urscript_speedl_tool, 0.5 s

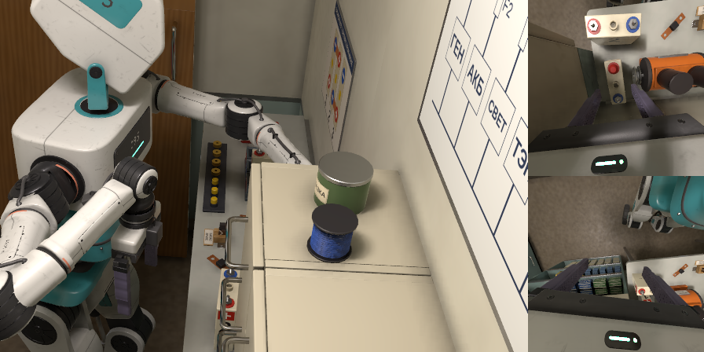R -158 965 938, 0 100 0, 23 0 97, 128. L 167 1055 1080, 0 100 0, -7 0 100, 72. Base. Camera 1253, 5 59 81, 100 -9 0

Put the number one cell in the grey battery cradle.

speedl(in_tool([0.000, 0.000, 0.000, 0.00, 0.00, 0.00]), a=5) # right
rq_move(0) # right
speedl(in_tool([0.005, -0.001, 0.051, 0.00, 0.00, 0.00]), a=5) # left
rq_move(112) # left
set_base([0.000, 0.000, 0.000])
